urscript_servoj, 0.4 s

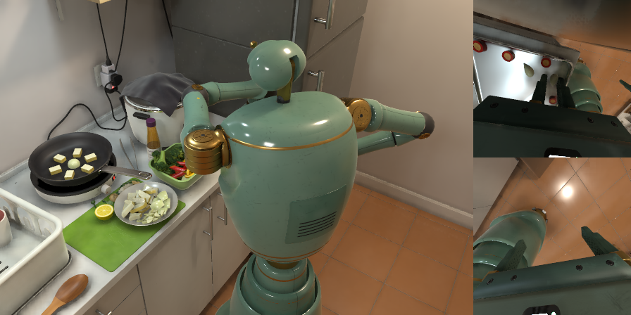R joints -17 74 -36 136 50 -77 85, 182 -321 711, 0 0 -100, 0 -100 0, 110. L joints 98 -10 -103 69 121 -93 50, 463 -112 878, 0 1 -100, -84 -55 0, 20. Torso joints 286. Base. Camera -798 551 1869, 71 -33 -61, -41 -91 1
servoj([-0.2974, 1.2941, -0.6263, 2.3813, 0.8790, -1.3427, 1.4753]) # right
rq_move(0) # right
servoj([1.7071, -0.1802, -1.8054, 1.1999, 2.1107, -1.6150, 0.8657]) # left
rq_move(208) # left
set_torso([0.286])
set_base([0.000, 0.000, 0.0000])

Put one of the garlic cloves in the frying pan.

servoj([1.7077, -0.1812, -1.8045, 1.1971, 2.1128, -1.6169, 0.8644]) # left
rq_move(231) # left
